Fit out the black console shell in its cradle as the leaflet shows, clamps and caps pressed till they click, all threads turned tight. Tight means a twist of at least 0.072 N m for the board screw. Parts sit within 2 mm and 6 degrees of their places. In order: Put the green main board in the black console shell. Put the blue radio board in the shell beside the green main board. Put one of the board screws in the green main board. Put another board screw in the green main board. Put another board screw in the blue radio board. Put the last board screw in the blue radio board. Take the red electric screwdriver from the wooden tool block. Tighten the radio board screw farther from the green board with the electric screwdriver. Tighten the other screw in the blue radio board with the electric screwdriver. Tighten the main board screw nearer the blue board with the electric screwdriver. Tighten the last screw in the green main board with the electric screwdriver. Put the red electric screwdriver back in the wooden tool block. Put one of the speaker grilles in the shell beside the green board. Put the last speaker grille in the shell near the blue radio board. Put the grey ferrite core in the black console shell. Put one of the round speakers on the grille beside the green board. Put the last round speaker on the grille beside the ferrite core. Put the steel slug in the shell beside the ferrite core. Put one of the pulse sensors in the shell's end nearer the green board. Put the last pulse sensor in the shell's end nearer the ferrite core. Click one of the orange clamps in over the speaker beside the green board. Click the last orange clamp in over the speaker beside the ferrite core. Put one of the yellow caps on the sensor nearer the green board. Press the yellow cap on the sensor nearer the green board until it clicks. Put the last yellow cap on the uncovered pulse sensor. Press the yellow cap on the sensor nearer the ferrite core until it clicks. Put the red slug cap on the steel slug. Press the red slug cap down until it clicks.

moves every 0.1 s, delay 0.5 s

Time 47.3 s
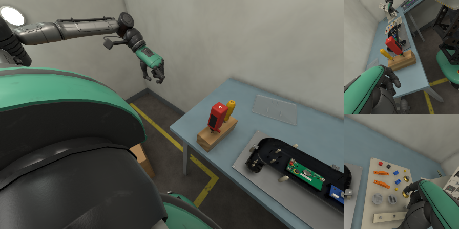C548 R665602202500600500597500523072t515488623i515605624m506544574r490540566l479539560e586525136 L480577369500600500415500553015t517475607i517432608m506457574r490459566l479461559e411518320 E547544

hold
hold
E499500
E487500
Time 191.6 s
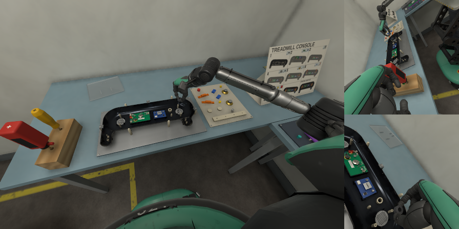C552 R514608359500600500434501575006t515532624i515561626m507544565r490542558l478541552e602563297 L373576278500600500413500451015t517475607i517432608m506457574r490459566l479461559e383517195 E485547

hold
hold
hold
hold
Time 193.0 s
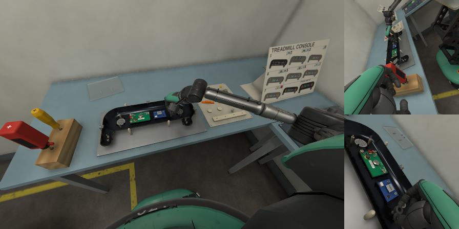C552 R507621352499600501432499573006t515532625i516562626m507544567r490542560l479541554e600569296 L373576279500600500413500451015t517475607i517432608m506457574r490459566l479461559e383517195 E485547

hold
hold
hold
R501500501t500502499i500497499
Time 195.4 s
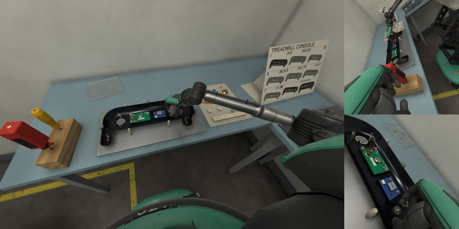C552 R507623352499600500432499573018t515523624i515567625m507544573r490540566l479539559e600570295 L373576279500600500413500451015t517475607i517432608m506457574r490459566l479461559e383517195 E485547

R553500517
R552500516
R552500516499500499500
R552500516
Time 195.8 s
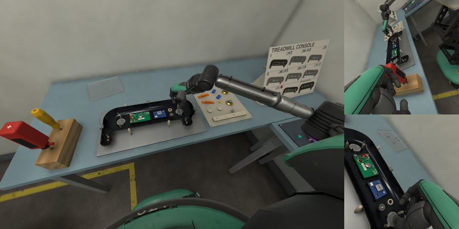C552 R518608355499600501432498573014t515526624i515567625m507543574r490540566l479539559e609560292 L373576279500600500413500451015t517475607i517432608m506457574r490459566l479461559e383517195 E485547

R552500516
R552501516
R552501516
R553500516500499499500
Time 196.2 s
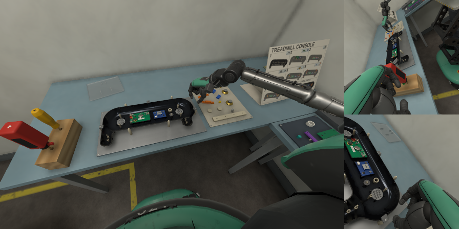C552 R538607361499600501431498572014t515526624i515567625m507543574r490540566l479539559e616553286 L373576279500600500413500451015t517475607i517432608m506457574r490459566l479461559e383517195 E485547

R552500516
R549506515e499500503
R542517513e497504504
R529525510
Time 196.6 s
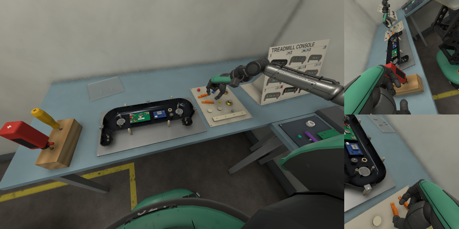C552 R563608369499600500431499572014t515526624i515567625m507543574r490540566l479539559e622546280 L373576279500600500413500451015t517475607i517432608m506457574r490459566l479461559e383517195 E485547

R513527504
R503521500
R500509500
R500502500
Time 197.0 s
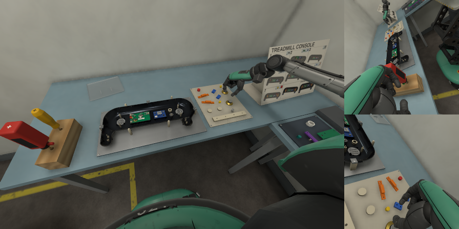C552 R585609375500600500430500572014t515526624i515567625m507543574r490540566l479539559e621546280 L373576278500600500413500451015t517475607i517432608m506457574r490459566l479461559e383517195 E485547

hold
hold
R500505500t500496500i500503500
R500509500
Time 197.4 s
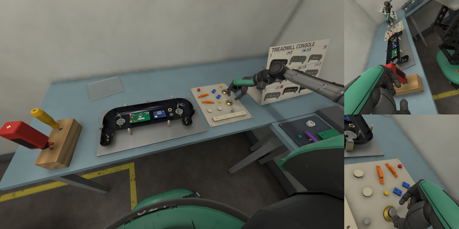C552 R591619377500600500430500572014t515526624i515567625m507543574r490540566l479539559e620550282 L373576278500600500413500451015t517475607i517432608m506457574r490459566l479461559e383517195 E485547

R499511500
R499511500
R500511500
R500510500
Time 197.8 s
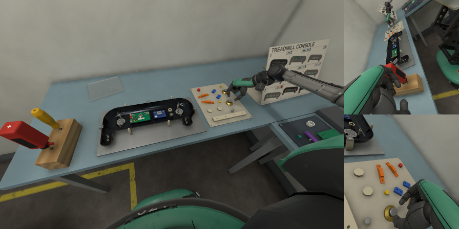C552 R591619377500600500430500572014t515526624i515567625m507543574r490540566l479539559e620550282 L373576278500600500413500451015t517475607i517432608m506457574r490459566l479461559e383517195 E485547

hold
hold
hold
R500500500
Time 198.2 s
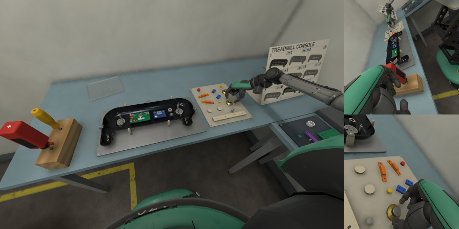C552 R591624377500600500430500572019t515523624i515570625m507543574r490540566l479539559e619553283 L373576278500600500413500451015t517475607i517432608m506457574r490459566l479461559e383517195 E485547

Rt500502500i500498500
Rt500504500i500496500
Ri500496500
Rt500504500i500495500
Rt500503500i500495500
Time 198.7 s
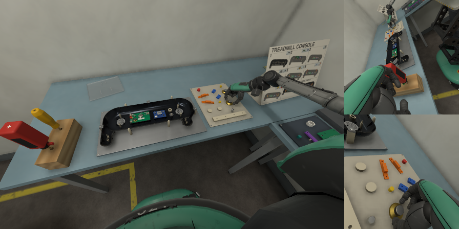C552 R591627377500600500430500572019t515523624i515570625m507543574r490540566l479539559e618553283 L373576278500600500413500451015t517475607i517432608m506457574r490459566l479461559e383517195 E485547

Rt500503500i500495500
Rt500503500i500495500
Rt500501500i500499500
Rt501503500i501496499r500500499
Rt501507498i502492497m500500498r500500497l500500498
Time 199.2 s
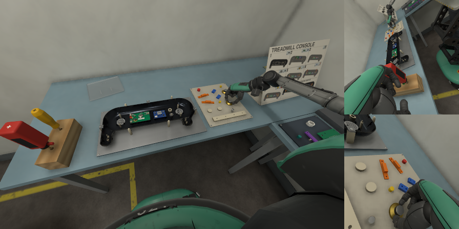C552 R591627377500600500430500572012t515527624i515566625m507543574r490540566l479539559e618553283 L373576278500600500413500451015t517475607i517432608m506457574r490459566l479461559e383517195 E485547

Rt501511497i502489496m500500497l501500497
Rm500500497r500500497
Rt501511497i501490497m500500497r500500497l501501497
R500498500m500500497r500500497
R500495500m500500497r500500497l500500498
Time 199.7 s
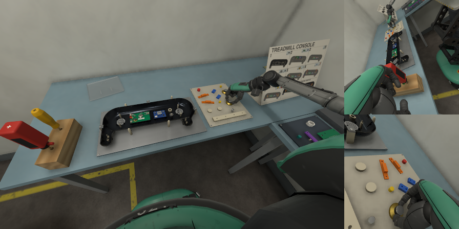C552 R591627377500600500430500572010t515528624i515563626m507543574r490540566l479539559e618553283 L373576278500600500413500451015t517475607i517432608m506457574r490459566l479461559e383517195 E485547

R500493500m500500497r500500497l500500498
R500490500
R500478500m500500497r500501497l500501498
R497465499500499500500
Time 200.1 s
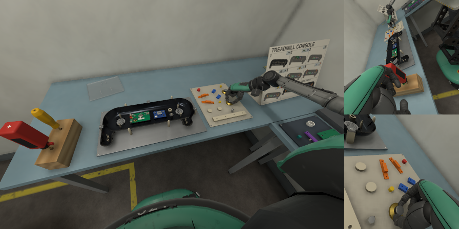C552 R591627377500600500430500572008t515529624i516561625m507543571r490540562l479539556e618553283 L373576278500600500413500451015t517475607i517432608m506457574r490459566l479461559e383517195 E485547

R485461496500497500500m500500497l500501498
R470466492500496500500
R457480489499494500500m500501498r500501499l500501499
R450492487499492500500
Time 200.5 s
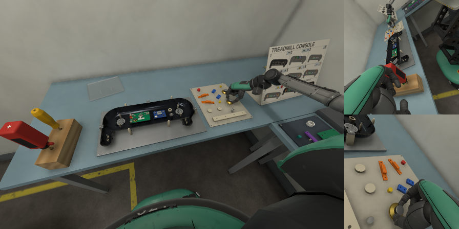C552 R591624377500600500430500572008t515530624i516562625m507543567r490540559l479540553e619552282 L373576278500600500413500451015t517475607i517432608m506457574r490459566l479461559e383517195 E485547

R446499487500492500500
R446500487500492501500r499502499
R447500487500492501500e490508513
R447499486499492500500
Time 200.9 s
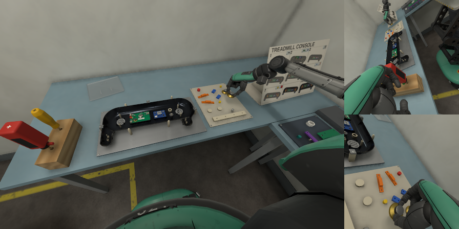C552 R584609376500600501428500569008t515530624i516562625m507543564r490541557l478541551e621547281 L373576278500600500413500451015t517475607i517432608m506457574r490459566l479461559e383517195 E485547

R446498486500492500500
R446500486500491501500
R447500487500491501500
R447499487500492500500
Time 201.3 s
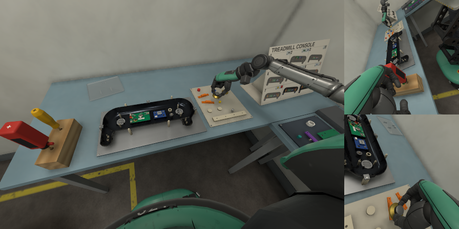C552 R561607370500600500420500560008t515530624i516562625m507544563r490542556l478542551e619550283 L373576278500600500413500451015t517475607i517432608m506457574r490459566l479461559e383517195 E485547

R446499486500492500500
R446499486500492501500e473511520
R447500486500492501500e471510520
R447499487500492500500e467510520
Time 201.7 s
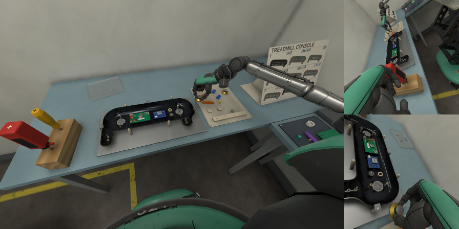C551 R538608364500600500413500550008t515530624i516562625m507544563r490543556l478542551e613555290 L373576279500600500413500451015t517475607i517432608m506457574r490459566l479461559e383517195 E485547

R447499487500492500500
R447499486500492500500
R447500486500492500500
R447499486500492501500
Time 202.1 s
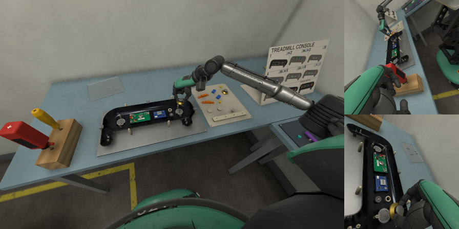C552 R511607358500600499407500537008t515530624i516562625m507544563r490543556l478542551e599562301 L373576279500600500413500451015t517475607i517432608m506457574r490459566l479461559e383517195 E485547

R447499486500492501500
R447499486500492501500
R447500486500492500500e454497508
R447500487501493500500
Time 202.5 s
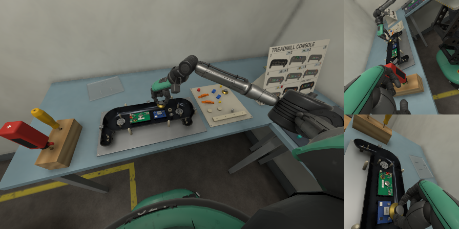C552 R491607353500600499404501527008t515530624i516562625m507544563r490543556l478542551e586565307 L373576278500600500413500451015t517475607i517432608m506457574r490459566l479461559e383517195 E485547

R450506488501493501500
R457514489500494501500
R474521493500496501500
R491523498
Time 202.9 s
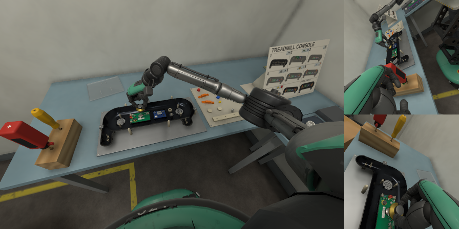C552 R465607346500600498401500513008t515530624i516562625m507544563r490543556l478542551e562567313 L373576278500600500413500451015t517475607i517432608m506457574r490459566l479461559e383517195 E485547

R501516500
R502505501
R501500501
hold
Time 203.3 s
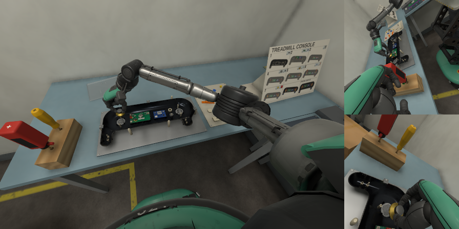C552 R444612341501600498400501503008t515530624i516562625m507544563r490543556l478542551e545567312 L373576278500600500413500451015t517475607i517432608m506457574r490459566l479461559e383517195 E485547

hold
R501503500501501499500
R501507501
R500508500501500500500
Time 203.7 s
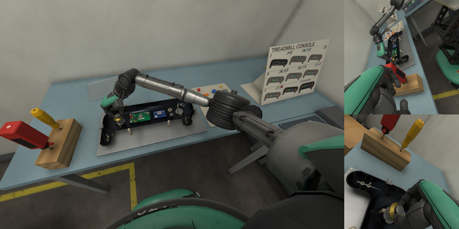C552 R443617341500600498400500503008t515530624i516562625m507544563r490543556l478542551e544569311 L373575278500600500413500451015t517475607i517432608m506457574r490459566l479461559e383517195 E485547

R500508500
R500507500
R500507500
R500507500
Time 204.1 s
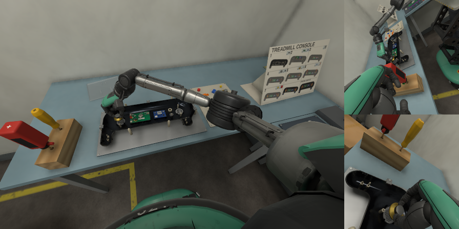C552 R444618341500600499400501503008t515530624i516562625m507544563r490543556l478542551e544569311 L373576278500600500413500451015t517475607i517432608m506457574r490459566l479461559e383517195 E485547

R500507500
R500506500
R500504500
R500502500
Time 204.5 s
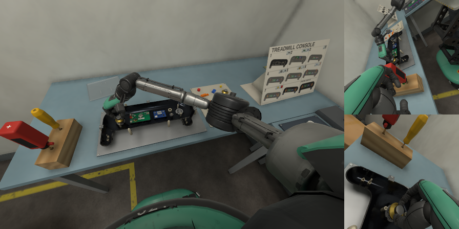C552 R444622342501600500400501503008t515530624i516562625m507544563r490543556l478542551e544570310 L373576278500600500413500451015t517475607i517432608m506457574r490459566l479461559e383517195 E485547

hold
hold
hold
Rt501509498i501492498
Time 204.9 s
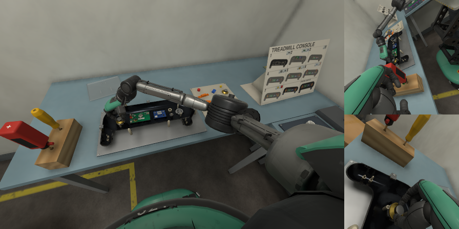C552 R444625342501600500400501503008t515530624i516562625m507544563r490543556l478542551e543571309 L373576278500600500413500451015t517475607i517432608m506457574r490459566l479461559e383517195 E485547

Rt500503499i500497499
Rt500499500i500501500
Ri500501500
Rt500498500i500502500
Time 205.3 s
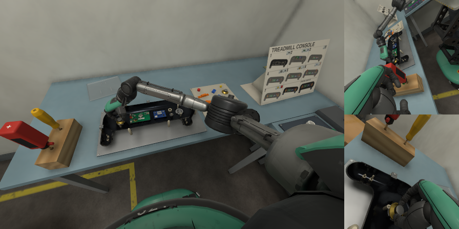C552 R444625342501600500400501503008t515530624i516562625m507544563r490543556l478542551e543571309 L373576278500600500413500451015t517475607i517432608m506457574r490459566l479461559e383517195 E485547

Rt500498500i500502500
Rt500497500
Rt500499500i500503500m500499502r500499502l500499501
Rt500499500m500499506r500498504l500498504
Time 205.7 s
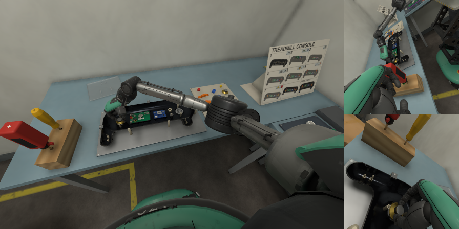C552 R444625342501600500400501503010t515529624i515563625m507544563r490543556l478542551e543571309 L373576278500600500413500451015t517475607i517432608m506457574r490459566l479461559e383517195 E485547

R500499499i500502500m499500507r501497505l501497504
R500497499m499500506r500499506l501499505
R500495500i500501500m500500502
R500492501m500500502r500500502l500500503
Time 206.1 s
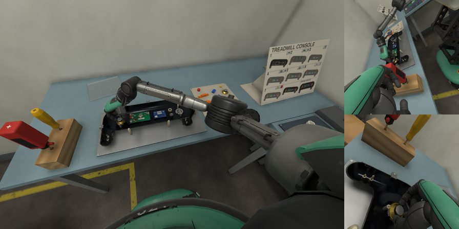C552 R444625342501600500400501503014t515526624i515566625m507544563r490543556l478542551e543571309 L373576278500600500413500451015t517475607i517432608m506457574r490459566l479461559e383517195 E485547

R501480500m500500502r500500502
R503468501500501500500r500500502l500500502e506486509
R514464506500504500500m500500502r500500502
R528468511500507500500m500500502r500500502l501500501
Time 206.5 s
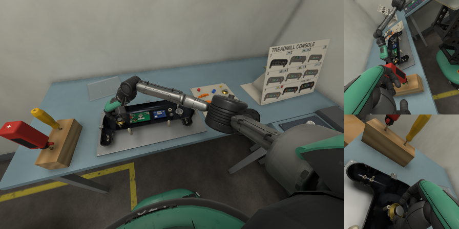C552 R444624341501600500400501503015t515526624i515568625m506543570r490540562l479539556e543571309 L373576278500600500413500451015t517475607i517432608m506457574r490459566l479461559e383517195 E485547

R541480516500510500500m500500502
R548493519499511499500
R550500520499512500500
R550501520500513500500
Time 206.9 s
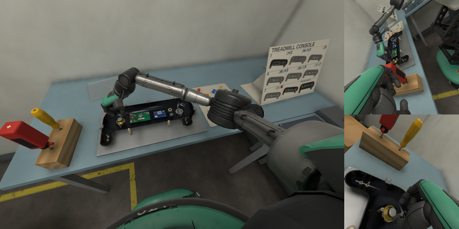C552 R445614342500600500400500505015t515526624i515569625m506543572r490541565l478539559e545568311 L373576278500600500413500451015t517475607i517432608m506457574r490459566l479461559e383517195 E485547

R550499521500513500500
R550500520499512499500e538494493
R550500520499512499500
R550500520500513500500
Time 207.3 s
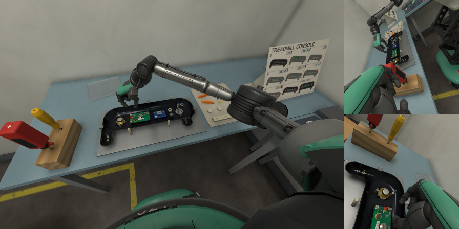C552 R465607350500600500402500522015t515526624i515569625m506543574r490541566l479539559e565567313 L373576278500600500413500451015t517475607i517432608m506457574r490459566l479461559e383517195 E485547

R550500520500513500500
R550500521500513500500
R550500520500512499500
R550500520500512499500
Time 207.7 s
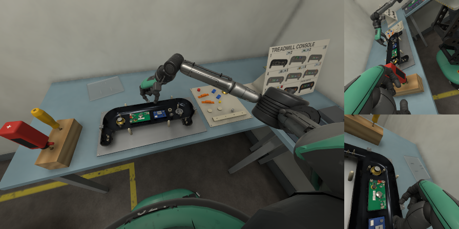C552 R487607359500600500409501540015t515526624i515569625m506543574r490541566l479539559e582565309 L373576278500600500413500451015t517475607i517432608m506457574r490459566l479461559e383517195 E485547

R550500520500513500500
R550500520500513500500e522488488
R550500520500512500500
R550499521500512500500
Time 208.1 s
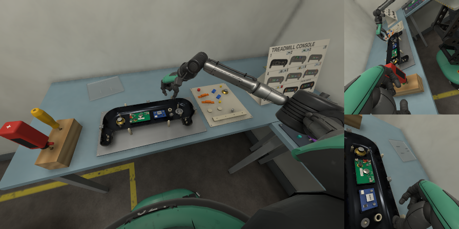C552 R507607367500600500417500556015t515526624i515569625m506543574r490541566l479539559e593563304 L373575278500600500413500451015t517475607i517432608m506457574r490459566l479461559e383517195 E485547

R550500520500513500500
R550500520500513499500
R550499520500513499500
R550500520500513500500
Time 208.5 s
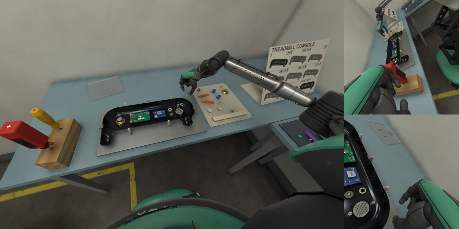C552 R529607375500600500429500570015t515526624i515569625m506543574r490541566l479539559e603559299 L373575278500600500413500451015t517475607i517432608m506457574r490459566l479461559e383517195 E485547

R550500521501513500500
R550500521501512500500
R550499520500512499500
R549501520500513499500e499495502
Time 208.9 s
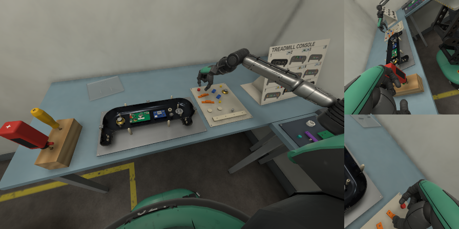C552 R553607385500600500446500584015t515526624i515569625m506543574r490541566l479539559e610555293 L373575278500600500413500451015t517475607i517432608m506457574r490459566l479461559e383517195 E485547

R544510518500511500500
R537521515501509500500
R521527508501506499500
R507526503
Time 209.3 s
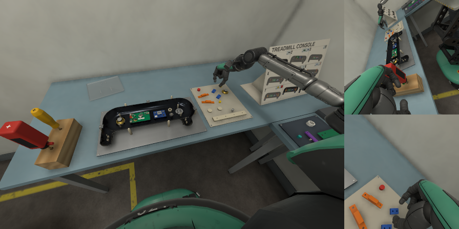C552 R573607393500600500460500592015t515526624i515569625m506543574r490541566l479539559e612554292 L373575278500600500413500451015t517475607i517432608m506457574r490459566l479461559e383517195 E485547

R500517500
hold
hold
hold
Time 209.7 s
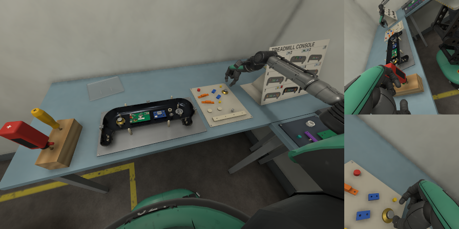C552 R591613400500600500475500597015t515526624i515569625m506543574r490541566l479539559e610555294 L373576278500600500413500451015t517475607i517432608m506457574r490459566l479461559e383517195 E485547

hold
R499510501t500497500i500502500
R498519502
R498520501499499501500
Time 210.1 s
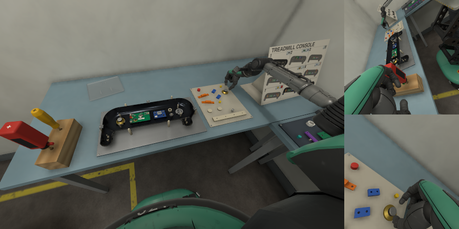C552 R591619400501600501476500597015t515526624i515569625m506543574r490541566l479539559e608557295 L373576278500600500413500451015t517475607i517432608m506457574r490459566l479461559e383517195 E485547

R500514500
R500507500
hold
R500500500
hold
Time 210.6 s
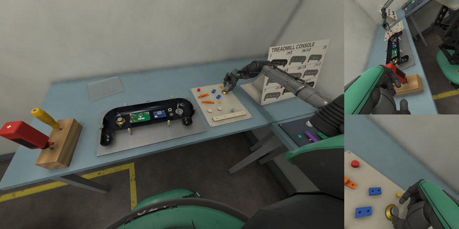C552 R591623401501600500476500597018t515524624i516570625m506543574r490541566l479539559e607559295 L373576278500600500413500451015t517475607i517432608m506457574r490459566l479461559e383517195 E485547

Rt500502500i499498500
Rt500504500i499496500
Ri499495500
Rt500504500i500495500
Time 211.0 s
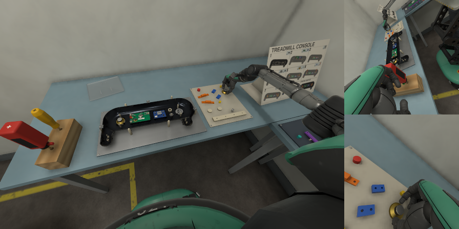C552 R591627401500600500475500597019t515523624i516571625m506543574r490541566l479539559e605561296 L373576278500600500413500451015t517475607i517432608m506457574r490459566l479461559e383517195 E485547

Rt500503500i501494500
Rt500503500i501494500
Rt500503500i501494500
Rt500499500i500498499
Rt500504499i500495498m500500499r500500499
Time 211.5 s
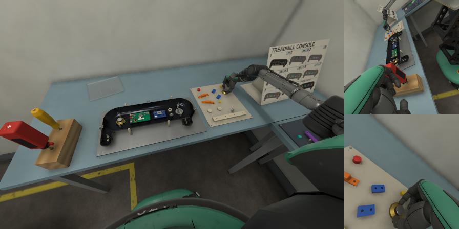C552 R591627401500600500475500597014t515526624i515567625m506543574r490541566l479539559e605561296 L373576278500600500413500451015t517475607i517432608m506457574r490459566l479461559e383517195 E485547

Rt501509498i501491497m500500497r500500497l500500497
Rt501512497i501490497
Rm500500497r500500497l501500497
R500499500t501512497i502490497m500500497r500500497l501501498
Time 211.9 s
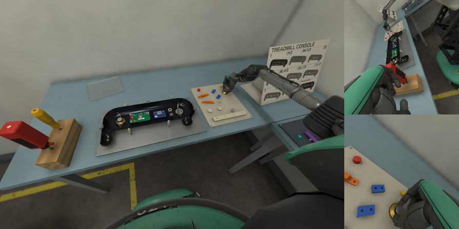C552 R591627401500600500475500597010t515528624i516562626m506543574r490541566l479539559e605561296 L373576278500600500413500451015t517475607i517432608m506457574r490459566l479461559e383517195 E485547

R500497500m500500497l501501498
R500495500m500500497r500500497l500500498
R500493500t501511497m500500497r500500497l500500498
R500490500
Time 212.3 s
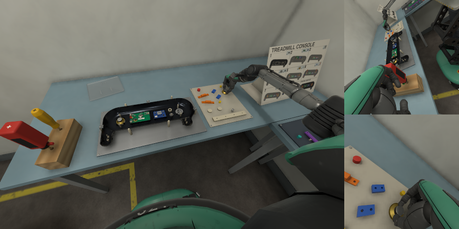C552 R591627401500600500475500597008t515529624i515561625m506543571r490540563l479539557e605561296 L373576278500600500413500451015t517475607i517432608m506457574r490459566l479461559e383517195 E485547

R500479500m500500497r500501497l500501498
R499468499
R490463494500495500500
R480465488500490500500m500501498r499501499l500501499
